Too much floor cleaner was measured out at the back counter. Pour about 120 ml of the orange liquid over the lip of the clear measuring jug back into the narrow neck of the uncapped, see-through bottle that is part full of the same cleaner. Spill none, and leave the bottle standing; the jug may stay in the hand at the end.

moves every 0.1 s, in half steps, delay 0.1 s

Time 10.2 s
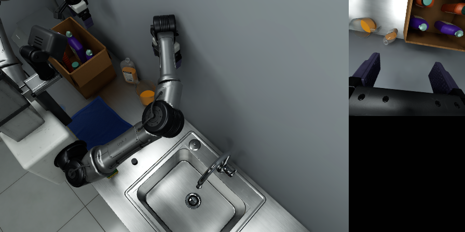C564 R487709415500600500570500428094e486677335 L389717480500600500430500572094e309670463

hold
B500498499
B500492498
B500483496
B500474493
B500466490
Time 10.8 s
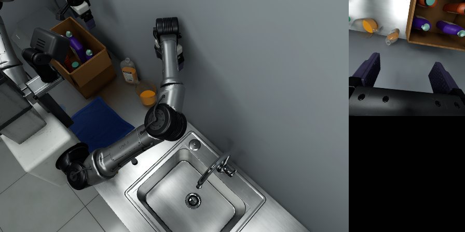C564 R490710411500600500569500428094e488677332 L393717477500600500431500572094e312670461

B501458489
B501451487
B501445485
B502440484
B504435483
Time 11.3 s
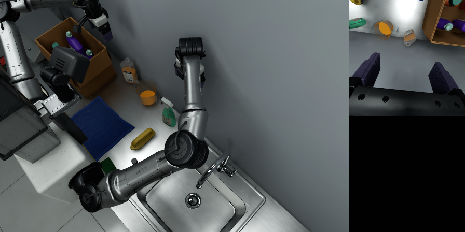C564 R510710388500600500566500424094e503677310 L416717458500600500434500575094e333670447

B504432481
B505429480
B507427480
B508426481
B508428481
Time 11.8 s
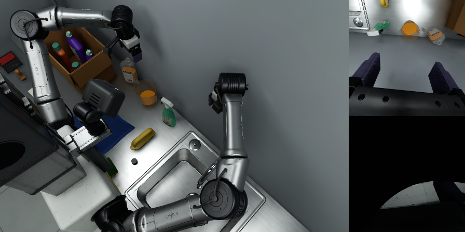C564 R540709353500600500560500420094e527677276 L452717429500600500440500580094e366670425

B509430481
B510432481
B510435482
B510440483
B511446485
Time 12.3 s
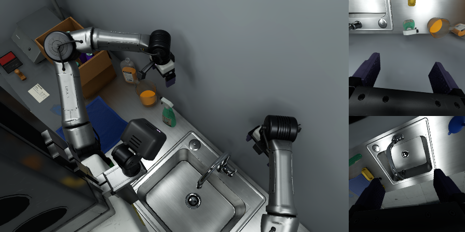C564 R569709317500600500555500416094e551677241 L485717400500600500445500584094e401670401

B510453487
B508459489
B507466491
B506474493
B504483495
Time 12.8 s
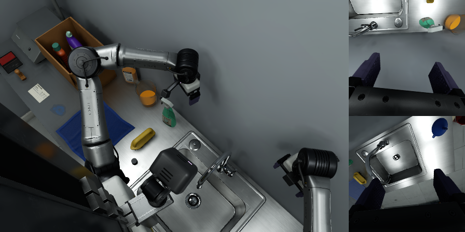C564 R587709295500600500551500414094e566678218 L507717381500600500449500586094e424670384

B502492497
hold
hold
hold
hold
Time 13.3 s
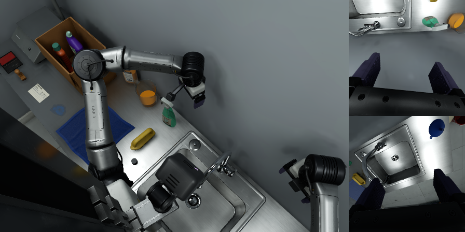C564 R589709292500600500550500414094e569677214 L510717379500600500450500586094e428670381

L500500500500500500462
L495504504500498500500
L491508508500492500500
L479518518500482500500
L467530529503474500500
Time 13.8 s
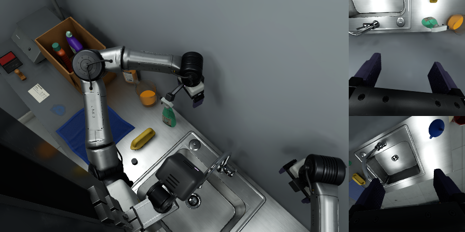C564 R589709292500600500550500414094e569677214 L508718380500600500446500584087e427670382

L449544542503462500500
L437554552503452500500
L428560560503444500500
L426564564503442500500
L424566565504440499500
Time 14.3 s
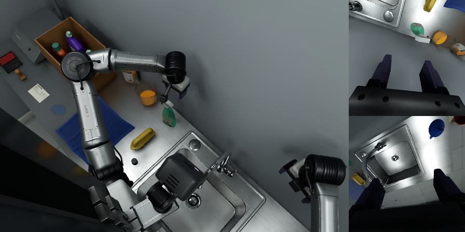C564 R589709292500600500550500414094e569677214 L493731392500600502417498556056e414678386

L423568564504440499500
L423568564503440500500
L424568565503442500500
L429568567504444502500
L433570569504446502500
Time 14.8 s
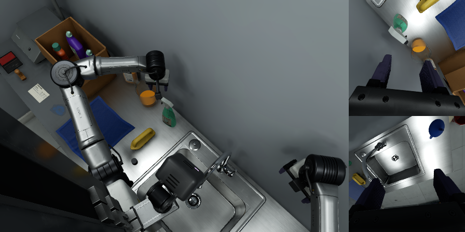C564 R589709292500600500550500414094e569677214 L474749409499600504400499506056e396697389

L438570569503450500500e468540496
L442572571503454500500
L447572573504458502500
L448574571504458502500
L448574571503458500500
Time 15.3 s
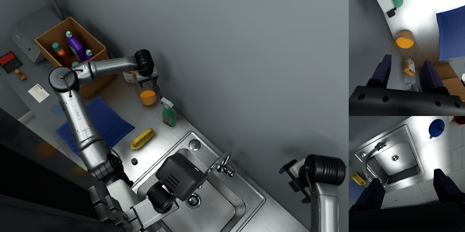C564 R589709292500600500550500414094e569678214 L459768427496600505407498464056e388707389

L448572571503458500500
L451568569503460500500
L456564562503464500500
L464552553503470500500
L472540540503478500500
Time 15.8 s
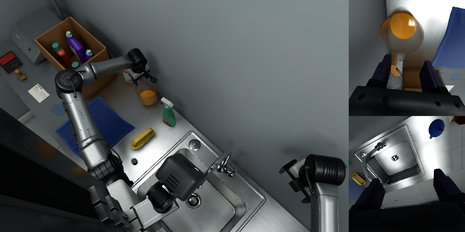C564 R589709292500600500550500414094e569678214 L446786444494600505425499434056e389716391

L481526527503486500500
L489514515503492500500
hold
L500500503
L501498502500500500500
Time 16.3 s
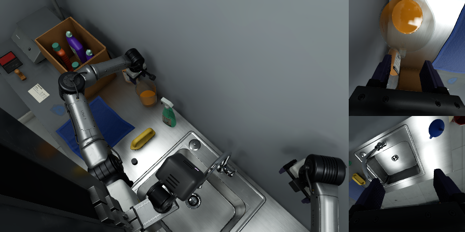C564 R589709292500600500550500414094e569678214 L443791449494600506432500427056e390721392

L500500500
hold
L497504503
L494512508
L488528516
L481542524
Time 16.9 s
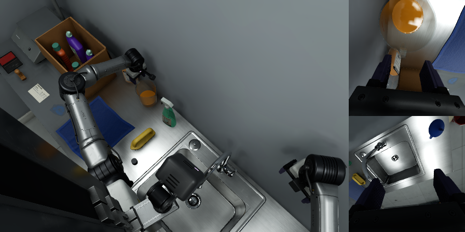C564 R589709292500600500550500414094e569678214 L442792450494600506432500427056e390722392

L477554531
L475562535
L477562531
L483558523
L489552515
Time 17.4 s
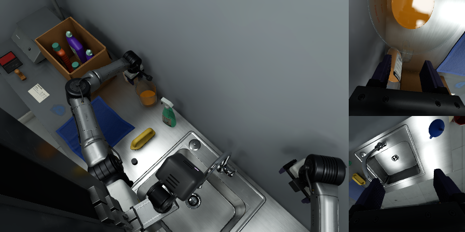C564 R589709292500600500550500414094e569678214 L437806458494600506432500427056e392736393

L495548507
L497542503500498500500
L497534503
L497522503
L501512502
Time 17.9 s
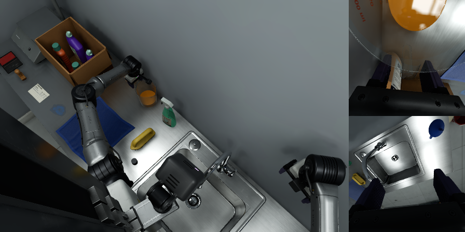C564 R589709292500600500550500414094e569678214 L435818460494600505432500426056e394746393

L501506502
L500502500
hold
L500498500500500500460
L500500500500500500460
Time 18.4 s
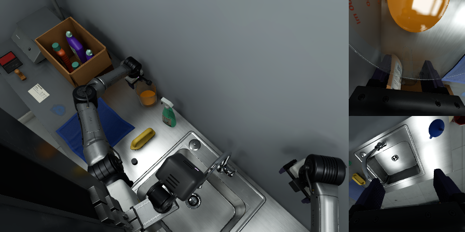C564 R589709292500600500550500414094e569677214 L435820460494600506432500426056e395747393

L500500500500500500460
hold
L500500500500500500460
L500500500500500500460
L500500500500500500467
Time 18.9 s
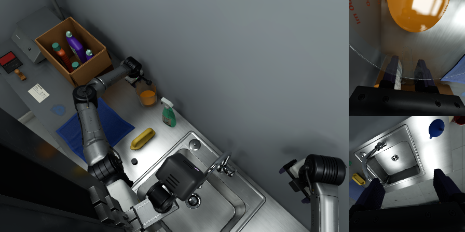C564 R589709292500600500550500414094e569678214 L435820460494600506432500426029e395747393

hold
hold
hold
hold
L500498500
